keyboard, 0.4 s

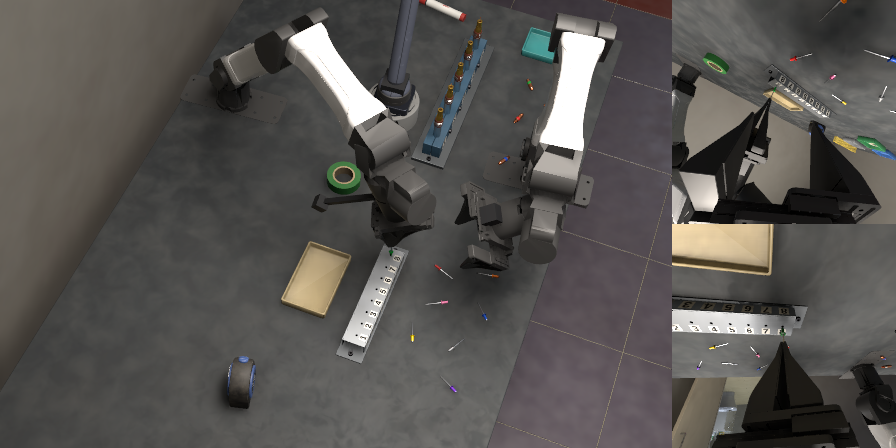R 139 1588 1052, 35 93 -3, 5 1 100, 1. L 259 1542 1020, -77 63 9, 8 23 -97, 75. Camera 1656, 2 83 56, 100 -3 0

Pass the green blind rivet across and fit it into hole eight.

R> d1 f4 x1
